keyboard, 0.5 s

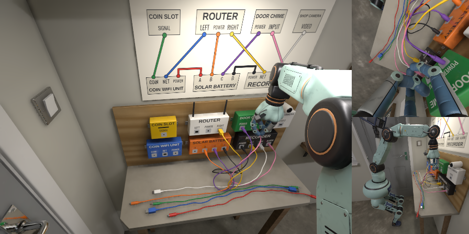R 351 426 507, -1 100 2, -13 -2 99, 12, tips 0 27 100, 6 4 145, -7 3 145. Base. Head -8 34. Camera 1428, 0 56 83, 100 0 0

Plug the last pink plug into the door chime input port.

> d4 f10 w7 l1 z7
